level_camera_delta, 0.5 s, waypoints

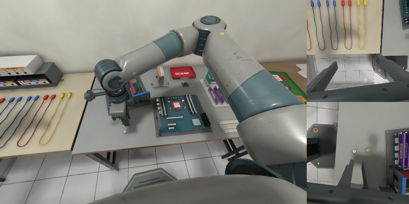R -119 468 260, 0 100 0, -10 0 100, 25. L -554 254 191, 0 100 0, 97 0 23, 128. Base. Head -12 52. Camera 560, 0 79 62, 100 0 0

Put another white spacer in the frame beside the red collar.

R478577481500500501500 L500500500 B500500500
